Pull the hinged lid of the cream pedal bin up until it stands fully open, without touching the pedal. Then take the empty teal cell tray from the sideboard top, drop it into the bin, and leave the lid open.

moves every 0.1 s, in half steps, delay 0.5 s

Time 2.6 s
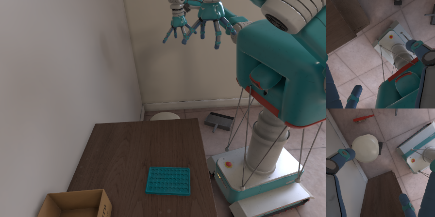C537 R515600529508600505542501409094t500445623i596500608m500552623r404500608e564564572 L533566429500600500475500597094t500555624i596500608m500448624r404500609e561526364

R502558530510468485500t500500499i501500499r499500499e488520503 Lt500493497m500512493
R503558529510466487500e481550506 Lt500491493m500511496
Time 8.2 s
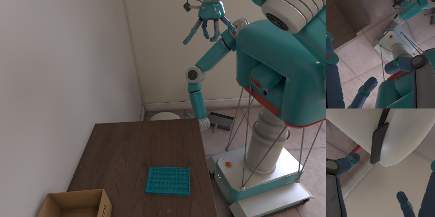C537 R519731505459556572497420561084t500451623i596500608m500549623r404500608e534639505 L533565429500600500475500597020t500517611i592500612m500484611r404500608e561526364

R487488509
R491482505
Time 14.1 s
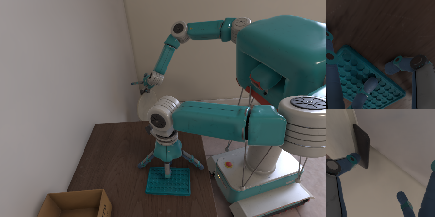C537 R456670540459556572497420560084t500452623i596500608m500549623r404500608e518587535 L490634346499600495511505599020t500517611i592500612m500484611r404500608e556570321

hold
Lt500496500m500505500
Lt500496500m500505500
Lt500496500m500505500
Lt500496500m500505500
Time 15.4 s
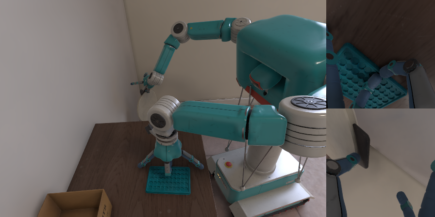C537 R456669540459556572497420560084t500452623i596500608m500549623r404500608e518587535 L490634346499600495511505599002t500508611i592500612m500492612r404500608e557570320

L502500500r504500503
hold
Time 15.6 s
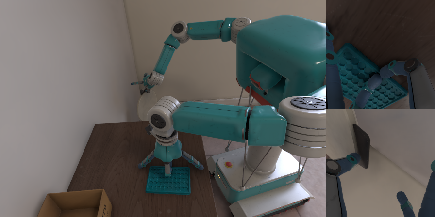C537 R456670540459556572497420560084t500452623i596500608m500549623r404500608e518587535 L490634346499600495511505599002t500508610i591500613m500493610r405500610e557570320

hold
R505484491t500506499m500494499 L502496502
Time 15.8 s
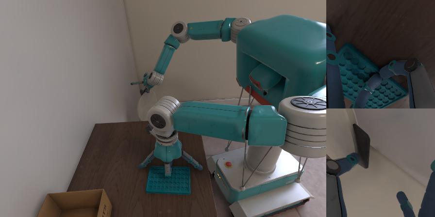C537 R456670540459556572497420560084t500452623i596500608m500549623r404500608e518587535 L490634346499600495511505599002t500508610i590500614m500493610r408500612e557570320

R511470479500498498500t500511494m500488494 L503492504
R519458458499490494500t500512493m500488493 L507488513500504500500
R525452441499484490500t500511490m500487489 L511484524500508500500t500496498i501500499r504500502
R532448421500476486500t500511492m500488492 L516484536500514500500i501500499m500506495r504500503
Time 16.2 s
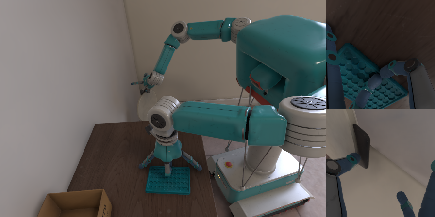C537 R456670540459556572497420560084t500452623i596500608m500549623r404500608e518587535 L490634346499600495511505599002t500508610i589500615m500493611r409500613e557570320

R533446411500472484500t500508495m500489495 L521488547500522500500t500495497i501500500m500507495r505500503
R533448407498468482500t500505498m500490498 L524490553500528500500i501500500m500508494r506500503
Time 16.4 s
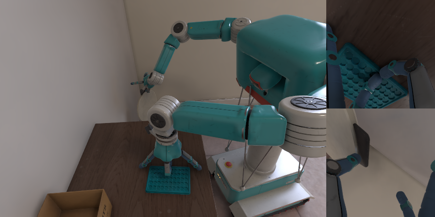C537 R457668539459556572497420560077t500455623i596500608m500546623r404500608e518587535 L490634346499600495511505599001t500508610i588500615m500493611r410500614e556570320

R533450409498468480500t500503500m500489500 L524492553500532500500r504500502
R531454413498468480500t500503500m500495500 L522494553500532500500i499500500r504500502
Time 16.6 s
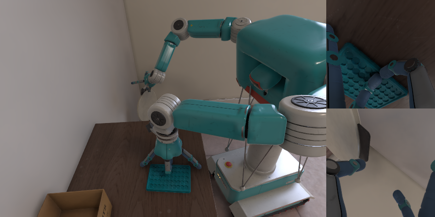C537 R459663534457558570492421560060t500464617i596500608m500537618r404500608e518583536 L491633348499600495513505599001t500508610i586500616m500493611r412500615e557570321

R528456417498466480500t500505500m500495500 L520496551500532500500r505500502
R528458419498466480500t500506500e494466479 L520496549500532500500
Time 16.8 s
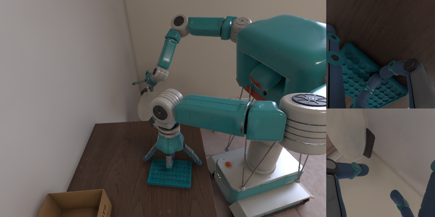C537 R462658525454560566482421559045t500471612i596500608m500529612r404500608e518579536 L492631352499600495519505598001t500508611i585500618m500493611r414500617e556569321

R530460421500466480500e497464477 L522496549500532500500
R527462425500468482500t500504500 L522498549500532500500
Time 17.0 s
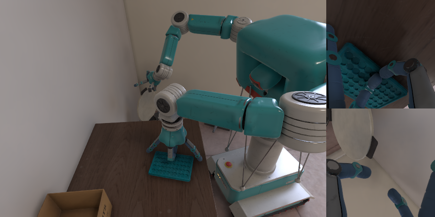C537 R466653515451564560470423557037t500474611i596500608m500523611r404500608e518575535 L495631357499600495529505596001t500508611i586500617m500493611r419500619e556568321

R524464432498470482500t500500499m500498499 L522500551500532500500
R519466440498474484500t500504497i497500503m500491495r503500503 L522498555502532500500
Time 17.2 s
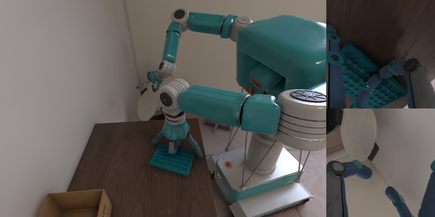C537 R469648505449567553457426552031t500475611i596500608m500520611r404500608e517571534 L497631363498600495540505591001t500508611i583500619m500493611r420500620e556568322

R518474452499478488500t500501499i500500501m500498499r500500501 L524500555502532500500
R512480465499484490500t500505498i497500502m500494497r503500502 L522502553500526500500
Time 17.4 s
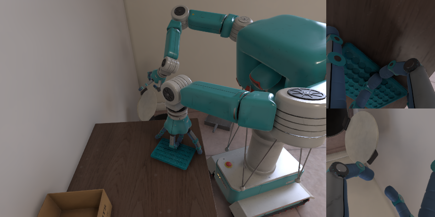C537 R472644497448571547446430546025t500479611i596500608m500518611r404500608e517567532 L499630368497600495551505586001t500508611i581500620m500493611r424500621e555567324

R509486477499488494500t500500502i501500499m500504503r499500499 L520504549500522500500
R505492489t500500502i503500497r497500497 L518506538
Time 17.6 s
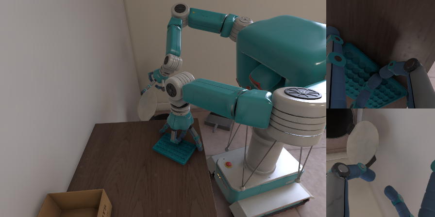C537 R475641489448575541436434539023t500481611i596500608m500517611r404500608e517564529 L501631374497600496561505579001t500508611i581500620m500493611r424500621e554568325

Ri502500498r498500498 L513508526500504500500
Ri503500497r497500497 L506508515
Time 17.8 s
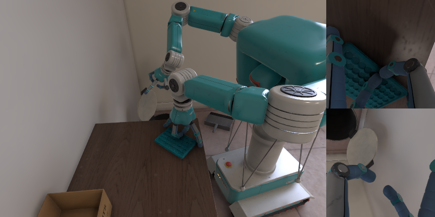C537 R477637483448578535429438533017t500482610i595500609m500513609r405500609e517562528 L503631380497600497570505571001t500508611i581500620m500493611r424500621e553568327

Ri502500498r498500498 L505510509
Ri502500498m500501500r498500498
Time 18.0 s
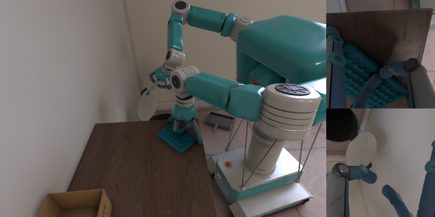C537 R478636479449580532425441529014t500484609i593500611m500512608r407500611e516561526 L505631385496600497576505564001t500508611i581500620m500493611r424500621e552568329

Lr503500502
hold
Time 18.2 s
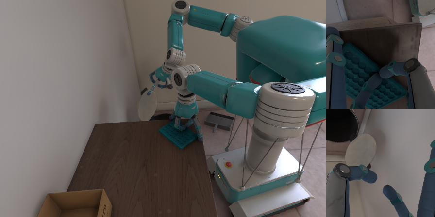C537 R478636478449580531424441528018t500483611i594500611m500515611r406500611e516560526 L507632389496600497579505561001t500508611i581500620m500493611r423500621e550568331

Ri502500498r498500498
Ri502500498r498500498 L502498500500500500500
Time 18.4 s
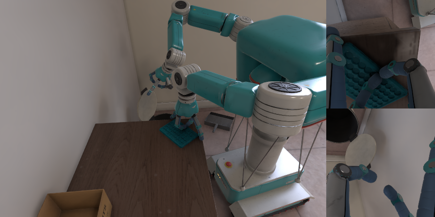C537 R478636478449580531424441528019t500483611i593500611m500516611r407500612e516560526 L507633390496600496579505561001t500508611i581500620m500493611r420500619e550569333

Ri502500498r498500498
Lt500495496r505500503
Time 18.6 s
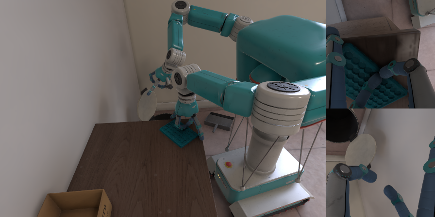C537 R478636478449580531424441528020t500483611i592500612m500516611r408500612e516560526 L507633390496600496579505561001t500508611i581500620m500493611r419500619e549569333

hold
Ri504500497r496500497 L502498500500500500500
hold
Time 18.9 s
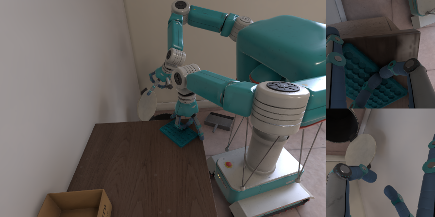C537 R478636478449580531424441528020t500483611i592500613m500517611r408500613e516560526 L507633390497600496579505561001t500508611i581500620m500493611r418500619e549569333

hold
Ri503500497r497500497
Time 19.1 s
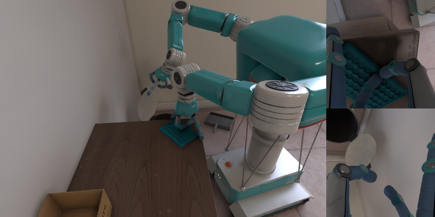C537 R478636478449580531424441528020t500483611i591500613m500517611r409500613e516560526 L507633390497600495580505560001t500508611i581500620m500493611r419500619e549569334

Ri503500497r497500497 Lm500508495r503500502
R503494494500498498500i503500497r497500497 L500500500502498502500t500498498i502500499m500504497r502500501
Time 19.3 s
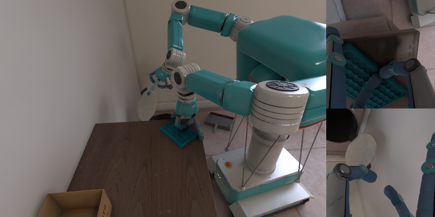C537 R478636478449580531425441528020t500483611i590500614m500517611r410500614e516560526 L508633390497600495580505560001t500508611i581500620m500493611r419500619e549569334

R506488485501492494500 L500504498504498502500t500501500i501500500m500499500r501500500
R511480471499486492500 L502504496506498503500t500502500m500498500r501500500
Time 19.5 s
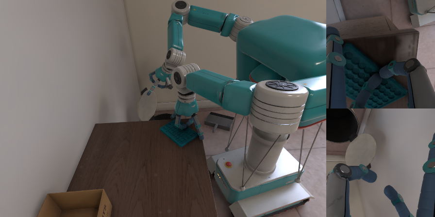C537 R478636478449580531425441528020t500483611i592500612m500517611r408500612e516560526 L508633390497600495580505560001t500508611i581500620m500493611r420500620e549569334

R515476457499480488500 Lt500503500m500496500r501500501
R519470446500474486500 L502494498t500504500i499500500m500495500
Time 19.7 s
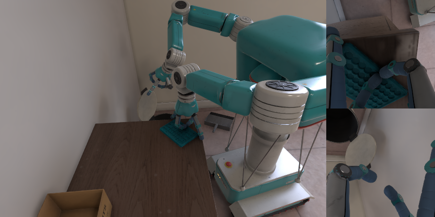C537 R478636478449580531425441528020t500483611i593500611m500517611r407500611e516560526 L508633390497600495580505560001t500508611i581500620m500493611r420500620e549569334

R522464436498470484500 L502480496t500509500i505500497m500491500r496500498
R524464432498470482500 L506460487t500509500i510500493m500490500r494500497
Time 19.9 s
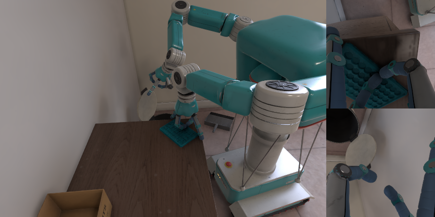C537 R478635477450581531423442527020t500483611i593500611m500517611r407500611e516560526 L507633390497600495579506561001t500508611i581500620m500493611r419500619e549569334

R526464431498468480500 L509440473r490500493
R527466429498468480500 L514436451r491500493
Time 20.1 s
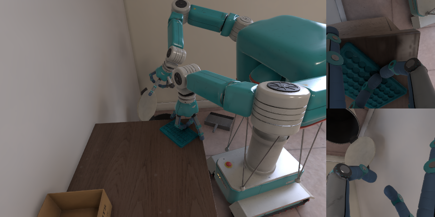C537 R480633474451582528420444523020t500483611i593500611m500517611r407500611e516559525 L507633390496600496579505561003t500509611i581500620m500492611r419500619e549569333

R527468427498468482500 L520438430i509500493r493500494
R527472423498468482500e494490453 L526446415t500500501r494500495
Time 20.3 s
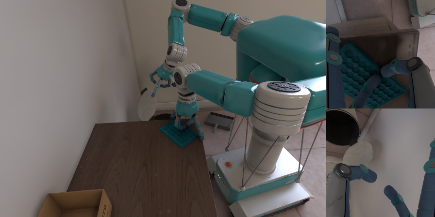C537 R482629466454586521414451512020t500483611i593500611m500517611r407500611e516556522 L508632390497600497579505561012t500513611i581500620m500488611r418500619e550568333

R527476423498468482500e494492449 L527456409
R528480419498468482500e493498441 L529464405i503500497
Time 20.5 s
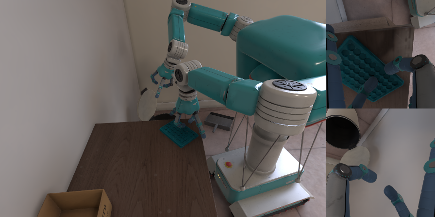C537 R485626458458589516410457502020t500483611i593500611m500517611r407500611e515555519 L508626387496600497579505561023t500519611i588500616m500482611r413500616e552565330

R530486415498468480500 L532470403i503500497
R531490411498468480500 L532472403
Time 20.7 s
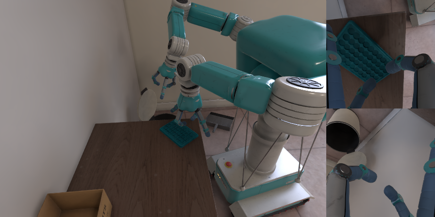C537 R487624452462592512408462494020t500483611i593500611m500517611r407500611e515554517 L510621382496600497579505561025t500519611i588500615m500481611r409500613e554563327

R533496407498468482500 L532476401
R534500403498468484500 L531478405e572488454
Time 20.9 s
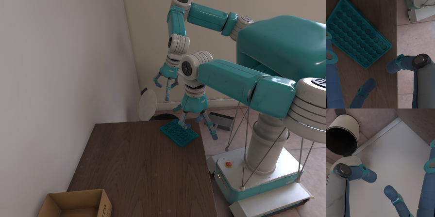C537 R490621444467594507407469483020t500483611i593500611m500517611r407500611e514553512 L512616373496600497579505561026t500520611i593500611m500480611r406500610e559561320

R536506402500468484500 L531480407498500500500
R534512403500472484500 L528482419
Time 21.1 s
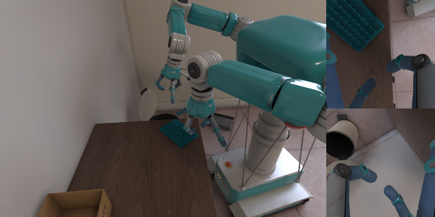C537 R493619435473596504407475472020t500483611i593500611m500517611r407500611e514553506 L515612362496600498579505561026t500519611i594500611m500480611r404500609e566559313

R531516405498476486500 L522486432
R528520419497484490500 L516488450
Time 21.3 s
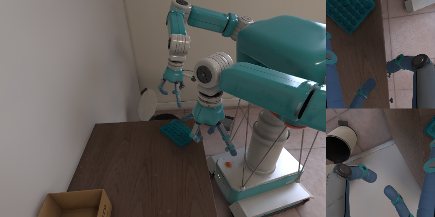C537 R497619422482598500411483458020t500483611i593500611m500517611r407500611e513555495 L520609349496600498579505561026t500519612i594500611m500480611r404500609e577558303

R524524434 L512490465
R518524454 L508494481
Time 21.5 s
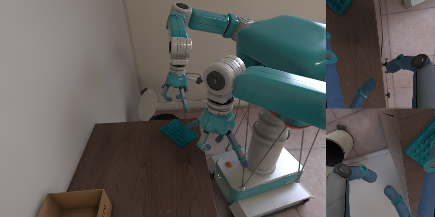C537 R501620412488599498415489448020t500483611i593500611m500517611r407500611e513558485 L523607339496600497579505561026t500519612i594500611m500480611r404500609e584557299

R511522473
R505514489 L502496500
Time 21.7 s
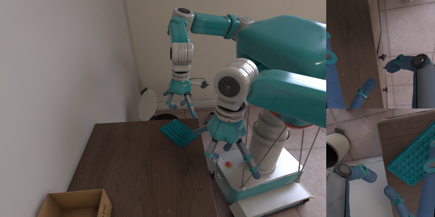C537 R504621404493600498419493442020t500483611i593500611m500517611r407500611e514559480 L525606333496600497579505561026t500519612i594500611m500480611r404500609e587557298

hold
hold
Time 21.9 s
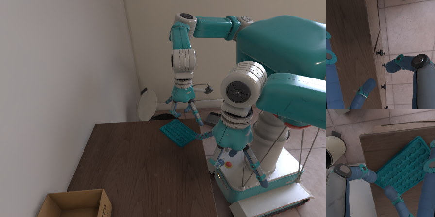C537 R507624396496600497422495438020t500483611i593500611m500517611r407500611e515563472 L526606328496600497579505561026t500519612i594500611m500480611r404500609e591557296

hold
R502500502
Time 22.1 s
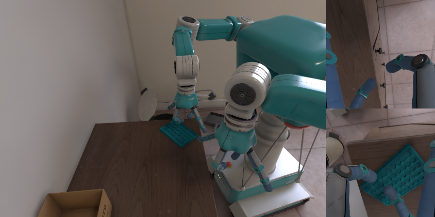C537 R509627391496600497422495438020t500483611i593500611m500517611r407500611e518566465 L527605327496600497579505561026t500519612i594500611m500480611r404500609e593557295

R502504502
R500508504
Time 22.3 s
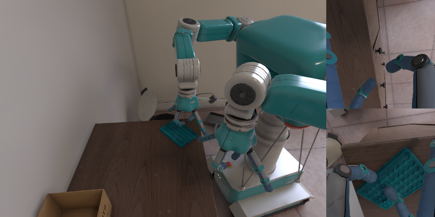C537 R509628390496600496422495438020t500483611i593500611m500517611r407500611e518566464 L527605327496600497579505561026t500519612i594500611m500480611r404500609e593557295

R500508504502500500500
R502508502
R502508502
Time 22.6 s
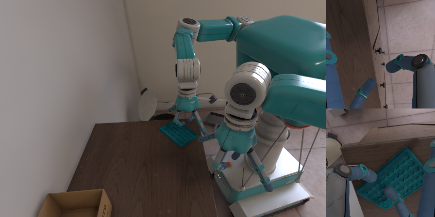C537 R509628390496600496422495438020t500483611i593500611m500517611r407500611e518566465 L527605327496600497579505561026t500519612i594500611m500480611r404500609e593557295

R502510502
R502510500
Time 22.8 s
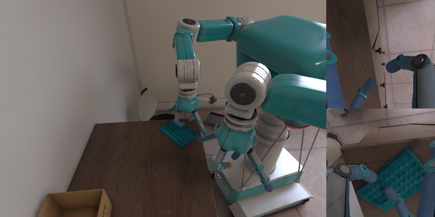C537 R509629390496600496422495438020t500483611i593500611m500517611r407500611e518567465 L527605327496600497579505561026t500519612i594500611m500480611r404500609e593557295

R502508500
R502508500
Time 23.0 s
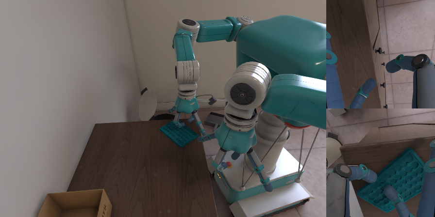C537 R509630391496600497422495438020t500483611i593500611m500517611r407500611e517567465 L527605327496600497579505561026t500519612i594500611m500480611r404500609e593557295

R502508500
R502508500
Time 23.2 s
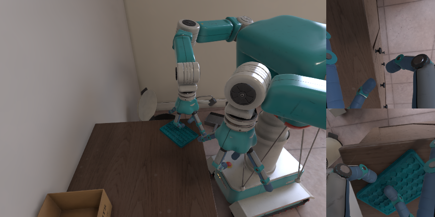C537 R509631391496600497422495438020t500483611i593500611m500517611r407500611e517568465 L527605327496600497579505561026t500519612i594500611m500480611r404500609e593557295

R500510500
R502496500
